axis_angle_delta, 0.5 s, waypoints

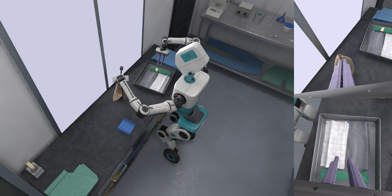R 483 -208 186, -10 30 -95, 99 16 -5, 27. L 574 304 318, 46 -50 -74, -73 -68 0, 2. Base. Camera -290 1231 1639, 33 -53 -78, -81 -58 6

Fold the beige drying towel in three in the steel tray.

right position: -1.9 3.6 3.7; rotation: 0.96 -0.09 -0.26 13.7
left position: -2.7 -3.8 8.3; rotation: -0.15 -0.12 -0.98 16.3; gripper: 0.0
base: 0.0 0.0 0.0
